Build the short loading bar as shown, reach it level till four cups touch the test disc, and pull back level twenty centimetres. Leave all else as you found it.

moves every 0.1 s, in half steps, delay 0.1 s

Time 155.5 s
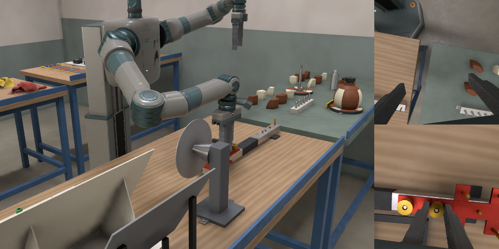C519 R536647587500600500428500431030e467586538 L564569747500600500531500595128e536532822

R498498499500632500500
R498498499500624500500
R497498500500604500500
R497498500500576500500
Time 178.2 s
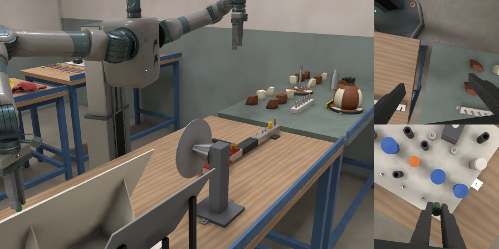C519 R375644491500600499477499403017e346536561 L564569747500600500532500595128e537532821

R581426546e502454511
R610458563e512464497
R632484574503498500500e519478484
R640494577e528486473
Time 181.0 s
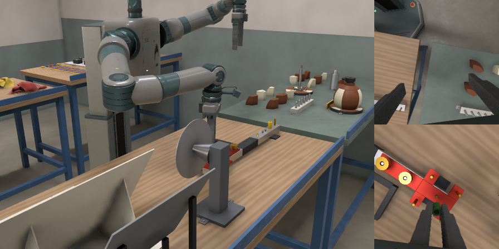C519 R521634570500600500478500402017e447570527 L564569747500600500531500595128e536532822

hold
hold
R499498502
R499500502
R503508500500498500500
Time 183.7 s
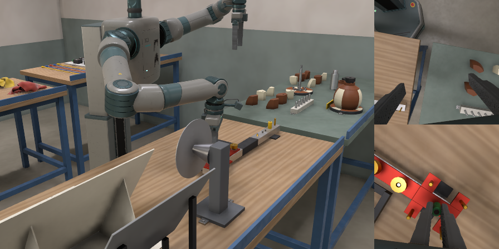C519 R523645569500600500479500402023e448575529 L564569747500600500531500595128e536532822

hold
R497496500
R497482500
R497464500
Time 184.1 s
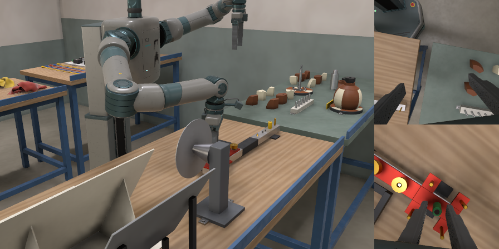C519 R523644570500600500479500402038e449575529 L564569747500600500531500595128e536532822

R497442498
R489428494500500500488
R456434475
R419452451
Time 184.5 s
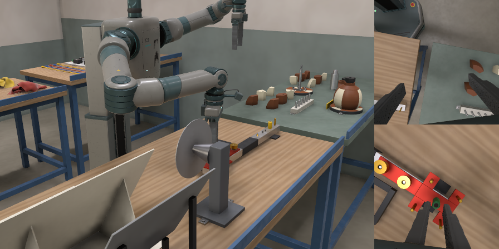C519 R522635569500600500479500402026e448572528 L564569747500600500531500595128e536532822

R387476430
R370492423500502500500
R364502418
R364504418
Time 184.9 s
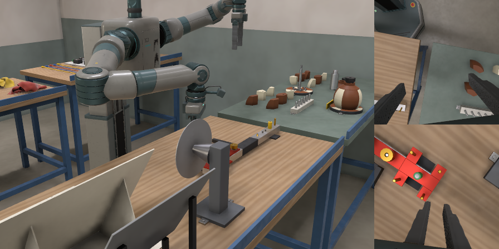C519 R504631558500600500479500402026e429564524 L564569747500600500532500595128e536532822

R364506418
R364504418
R364504418e361426535
R364504418e366428545
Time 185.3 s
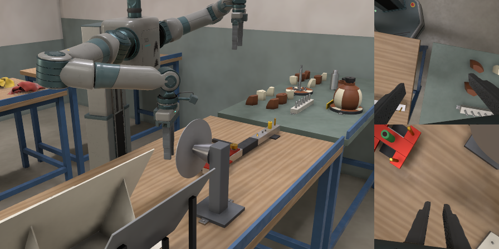C519 R480632543500600500478500402026e401553526 L564569747500600500531500595128e536532822

R364504418
R364506418500502500500
R364506418
R364504418
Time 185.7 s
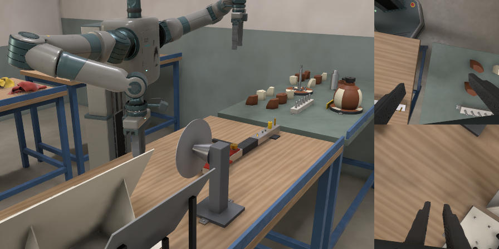C519 R457633529500600500478500402026e379540535 L564569747500600500531500595128e536532821

R364504418e426454555
R364504418e433466552
R364504418e441476548
R369508421
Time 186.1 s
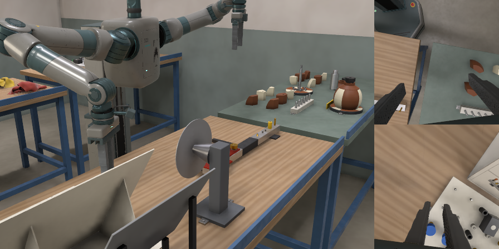C519 R434634514500600500478500403026e365531545 L564569747500600500531500595128e536532821

R388526433
R414544451
R449548472
R475542486
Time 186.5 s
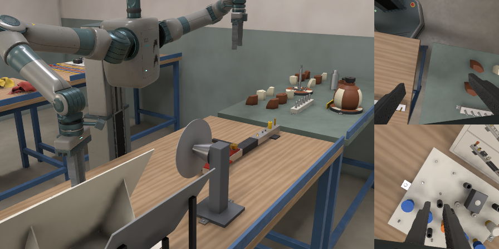C519 R416640503501600500478500403026e359529550 L564569747500600500531500595128e536532821

R492524497
R496510502
hold
hold
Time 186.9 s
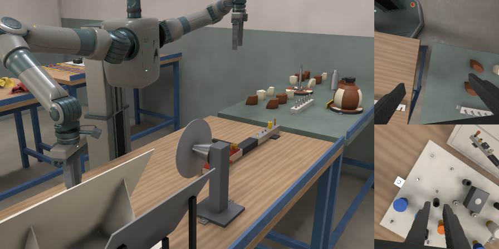C519 R414644502500600500478500403026e360530549 L564569747500600500532500595128e537532821

hold
R499512502
R499528502
R499542502e514518485
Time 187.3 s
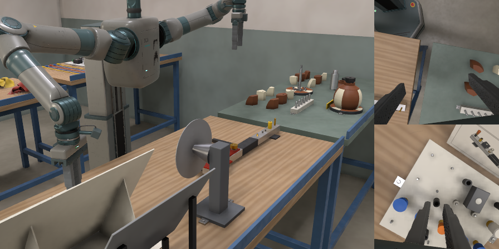C519 R414645502500600500478500403026e360530549 L564569747500600500532500595128e536532821

R499544502500502500500e515522484
R500538500
R499528502
R498516503
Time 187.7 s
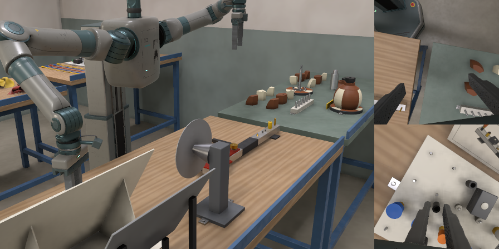C519 R414653502500600500477500403026e362533546 L564569747500600500532500595128e536532821

hold
hold
R499498502
R499498502500500500474
hold
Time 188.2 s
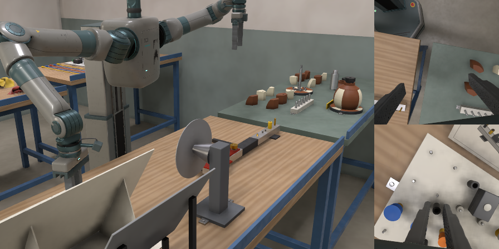C519 R414654502500600500477500403026e363534546 L564569747500600500531500595128e536532821

hold
hold
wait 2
R499480502
R499460502
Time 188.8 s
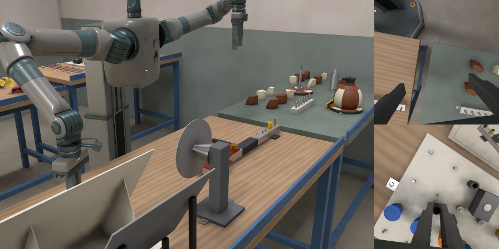C519 R414654502500600500477500403014e363534546 L564569747500600500531500595128e536532821

R499434502
R502416507e476476525
R517402518e474474528
R537400538e479474524
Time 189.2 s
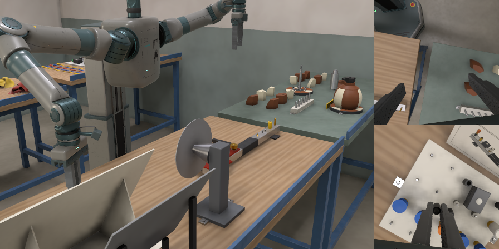C519 R414643503500600500477500403014e360531549 L564569747500600500531500595128e536532821

R566426565e497482508
R594458588e517494488
R612486604e536506469
R617496611e546518459
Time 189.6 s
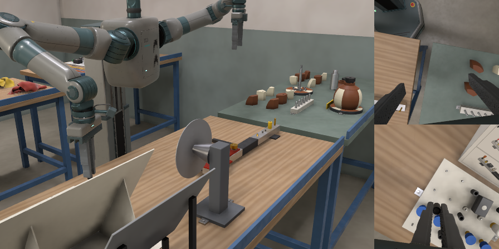C519 R426631514500600499477499403014e358527551 L564569747500600500531500595128e537532821

R616498612e556530452
R616496612501498498500e565542446
R616496612
R617496611
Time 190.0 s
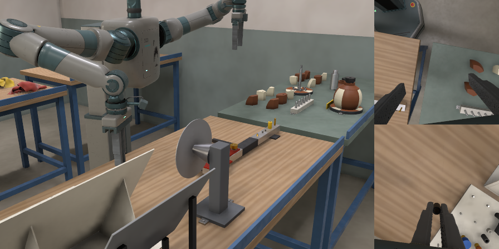C519 R447631532500600500477499403014e367531543 L564569747500600500532500595128e537532821

R617498611
R617498611
R617498611
R615496609
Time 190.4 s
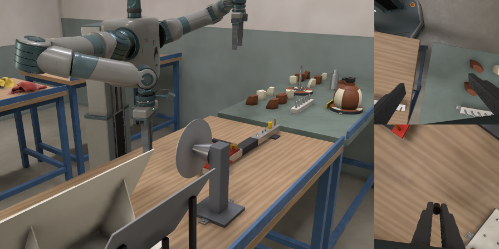C519 R468631551500600500477500403014e384542532 L564569747500600500531500595128e536532821

R615496609
R616496612e682592474
R617496611e694584491
R617496611
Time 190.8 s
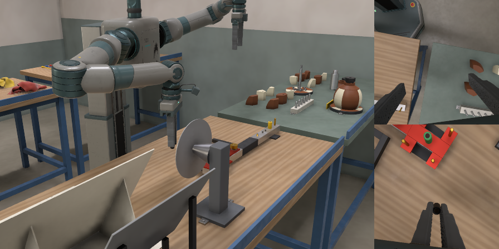C519 R488631570500600500477500403014e412559525 L564569747500600500532500595128e536532821

R617496611
R616496612
R614496611
R614496611
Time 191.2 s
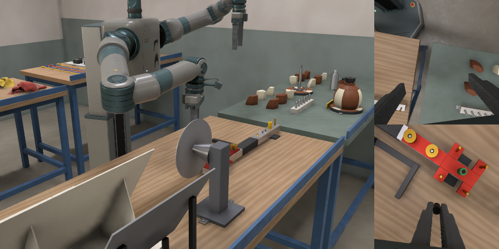C519 R509630589499600500477500403014e446571527 L564569747500600500531500595128e536532821

R615496609
R617498611e658504579
R615496609e647482581
R615496609e638480589
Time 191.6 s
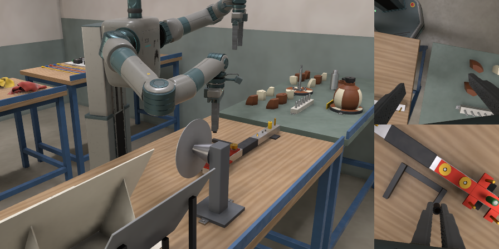C519 R529630608499600500477500403014e476577539 L564569747500600500531500595128e536532821

R615496609
R615496609
R617496608
R615496607500498497500
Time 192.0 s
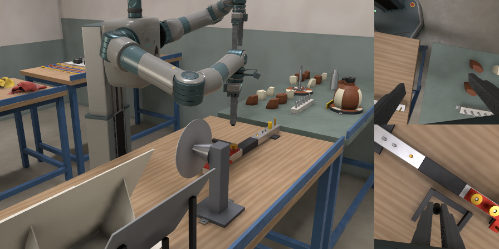C519 R549629627499600500477499403014e499575556 L564569747500600500531500595128e536532822

R615496607
R615498607
R615498607
R618496606
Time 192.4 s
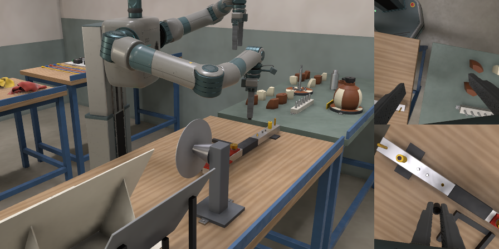C519 R570629645498600499478499402014e516573577 L564569747500600500531500595128e536532822

R618496606
R615498604
R603502593
R587506578
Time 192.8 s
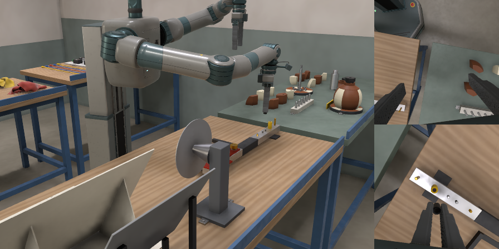C519 R590629664498600499478499402014e528569603 L564569747500600500531500595128e536532821

R560514550
R535518526
R514516508
R503510500
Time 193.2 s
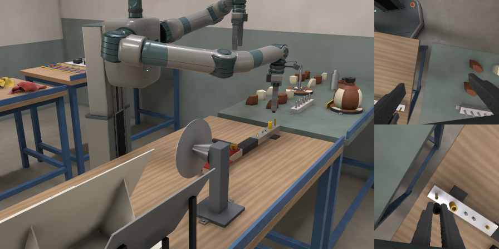C519 R600631673499600499478499402014e532566622 L564570748500600500531500595128e536532821

hold
hold
hold
hold
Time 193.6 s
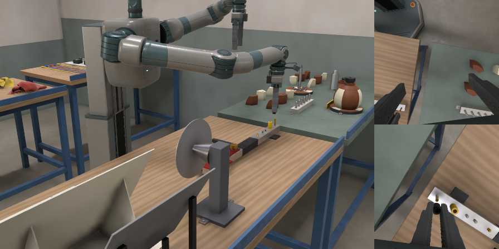C519 R601632673500600500478500402014e532567622 L564569747500600500532500595128e536532821

hold
R496496495
hold
hold
hold
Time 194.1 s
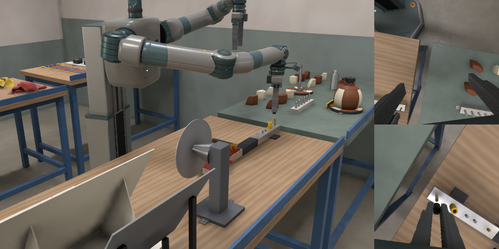C519 R601632673500600499478499402014e532567622 L564569747500600500531500595128e536532821

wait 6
R502510497
R507520498
R507526498
R503524500
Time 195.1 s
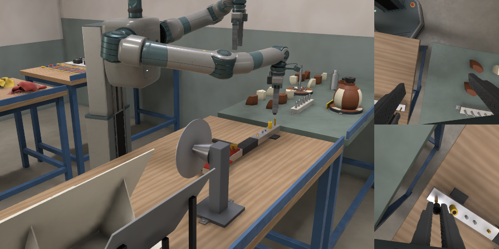C519 R601634673500600500478500402014e532568623 L564569747500600500531500595128e536532821

R498524499501500498500
R497526498
R495532496
R497540498
